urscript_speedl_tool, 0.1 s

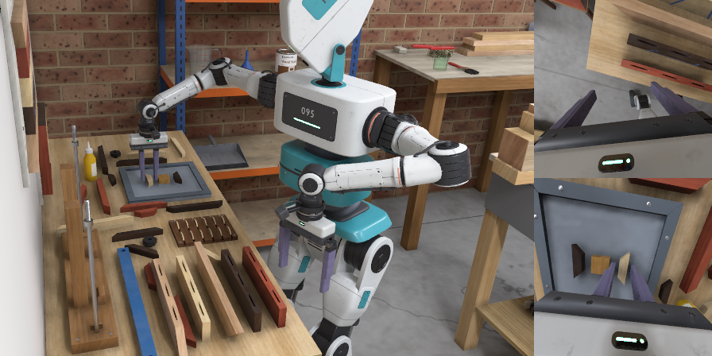R -378 921 1957, 0 100 0, -94 0 -34, 34. L 138 819 1222, 0 100 0, -70 0 72, 128. Base. Camera 957, 2 42 91, 100 -6 0

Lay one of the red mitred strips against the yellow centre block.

speedl(in_tool([0.000, 0.000, -0.058, 0.00, 0.00, 0.00]), a=5) # right
rq_move(186) # right
speedl(in_tool([0.000, 0.000, 0.000, 0.00, 0.00, 0.00]), a=5) # left
rq_move(0) # left
set_base([0.000, 0.000, 0.00])
